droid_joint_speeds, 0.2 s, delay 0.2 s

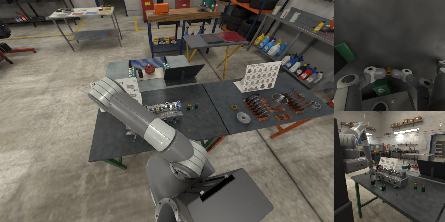R joints -34 58 -11 117 -40 -1 16, 491 153 4, 16 -7 -98, 60 80 4, 10, tips 0 -19 157, 30 120 161, 0 14 160, -30 116 164. Torso joints 901. Base. Head -26 55. Camera 5 125 959, 52 -25 -82, -44 -90 0

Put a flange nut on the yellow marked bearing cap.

[0.03, -0.09, 0.03, 0.05, -0.02, 0.05, -0.03, 1.00, 0.000, 0.006, -0.002, 0.000, -0.006, 0.004, 0.000, -0.005, 0.000, 0.000, -0.009, 0.004, 0.000, 0.000, 0.000, 0.00, 0.00, 0.00]
